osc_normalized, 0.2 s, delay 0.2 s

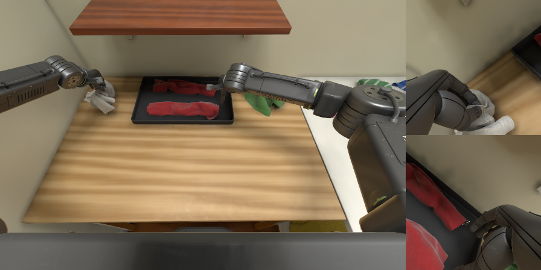R 632 -74 946, 10 8 -99, 100 0 10, 54, tips 12 6 105, 18 73 105, 3 72 105, -11 73 102, -24 75 92. L 648 398 954, 10 2 -100, -99 -14 -10, 0, tips 14 -40 101, 17 -48 105, 4 -47 104, -10 -44 102, -23 -45 92. Base. Head 0 57. Camera 125 1 1436, 54 0 -84, 0 -100 0

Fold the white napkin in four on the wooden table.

[0.000, 0.000, 0.000, 0.000, 0.000, 0.000, -0.35, 0.000, 0.000, 0.000, 0.000, 0.000, 0.000, 0.000, 0.000, 0.000, 0.000, 0.000, 0.000, 0.000, 0.000, 0.000, 0.011, -0.018, 0.057, 0.003, -0.014, 0.043, 1.00, 0.000, 0.000, 0.000, 0.000, 0.000, 0.000, 0.000, 0.000, 0.000, 0.000, 0.000, 0.000, 0.000, 0.000, 0.000, 0.000, 0.000, 0.000, 0.000, 0.000]
